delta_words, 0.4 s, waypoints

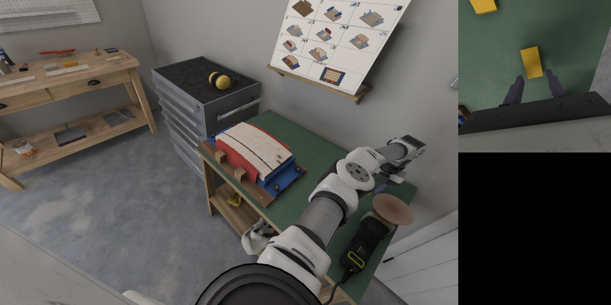R 581 624 423, 0 100 -1, 74 0 -67, 45. Base. Head 22 45. Camera 663, 0 71 71, 100 0 0

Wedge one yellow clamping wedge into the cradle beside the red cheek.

R right 1 down 25 tipaway 0 B500500500 E500500
